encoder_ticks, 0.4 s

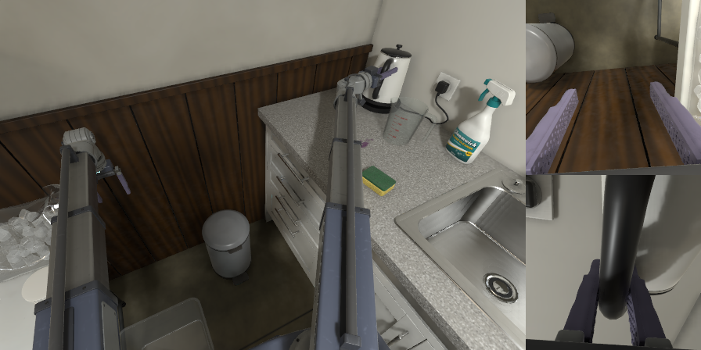R joints 39 210 226 -96 -45 91, 730 -932 1105, 11 -99 8, 99 11 -6, 23. L joints 0 158 184 0 -90 0, 794 169 850, 0 0 -100, 0 100 0, 80. Torso joints 600. Camera 35 -39 1552, 63 -31 -72, -44 -90 0
2490,210,226,950,1537,3085,23,2048,158,184,2048,1024,2048,80,600

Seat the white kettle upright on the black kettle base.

2496,215,231,948,1542,3087,0,2049,158,184,2048,1024,2047,80,600
